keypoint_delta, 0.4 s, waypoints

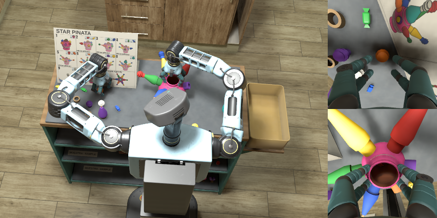R 103 1535 1119, 0 100 0, 97 0 -24, 54, tips 18 -31 130, 19 38 131, -19 38 131, -19 -31 130. L -251 1648 1131, 0 100 0, 48 0 88, 42, tips 18 29 131, 19 -29 131, -19 -29 131, -19 28 131. Base. Camera 2566, 3 85 52, 100 -4 0

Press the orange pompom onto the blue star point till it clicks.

R499505501514499495485500503t500507499i501481498m501480497r501513498 L499509499499500498504501506t500500500i500500500m500499500r500500500 B500500500
